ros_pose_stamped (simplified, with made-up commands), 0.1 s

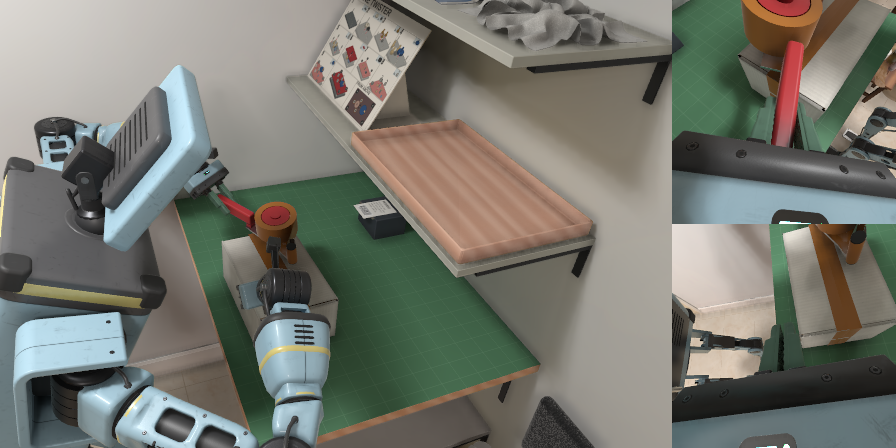R 381 -48 1066, -5 76 -65, 100 7 0, 3. L 424 358 1005, 48 -62 -62, -85 -49 -17, 22. Base. Camera 145 -891 1861, 35 74 -58, 92 -38 7
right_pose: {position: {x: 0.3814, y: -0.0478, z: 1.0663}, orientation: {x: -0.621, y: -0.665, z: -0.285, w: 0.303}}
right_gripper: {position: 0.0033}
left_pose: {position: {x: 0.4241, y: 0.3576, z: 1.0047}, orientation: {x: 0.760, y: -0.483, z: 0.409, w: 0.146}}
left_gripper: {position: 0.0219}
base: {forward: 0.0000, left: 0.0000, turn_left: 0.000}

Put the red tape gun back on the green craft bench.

right_pose: {position: {x: 0.3831, y: -0.0479, z: 1.0657}, orientation: {x: -0.621, y: -0.664, z: -0.285, w: 0.304}}
right_gripper: {position: 0.0066}
left_pose: {position: {x: 0.4258, y: 0.3572, z: 1.0053}, orientation: {x: 0.757, y: -0.481, z: 0.416, w: 0.150}}
left_gripper: {position: 0.0000}
base: {forward: 0.0232, left: 0.0021, turn_left: -0.016}
